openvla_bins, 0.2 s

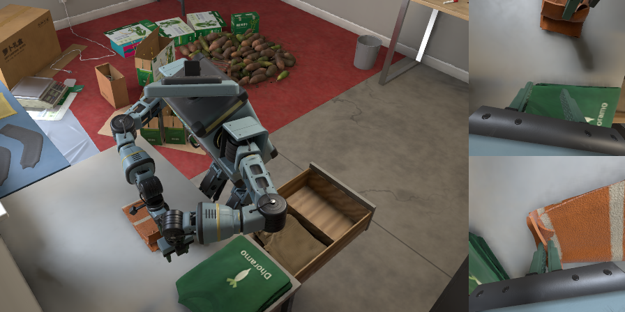R -282 295 1645, 12 86 50, -53 -38 76, 6. L -198 340 1456, -5 62 78, 85 -39 36, 55. Base. Camera 1558, 2 -74 -68

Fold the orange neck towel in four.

128 128 128 128 128 128 75 128 128 128 128 128 128 127 128 128 128
